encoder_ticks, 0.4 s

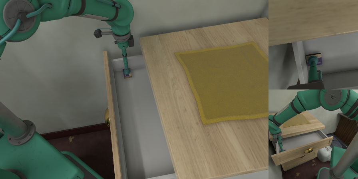R joints -94 35 25 66 -17 62 31, 16 636 736, 0 0 -100, 71 -70 0, 40. Torso joints 462. Camera 443 183 1424, -40 45 -80, 81 58 -7
980,2445,2338,2802,1858,2757,2405,40,462

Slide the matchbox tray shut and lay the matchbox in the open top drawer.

980,2434,2335,2808,1855,2766,2401,40,462
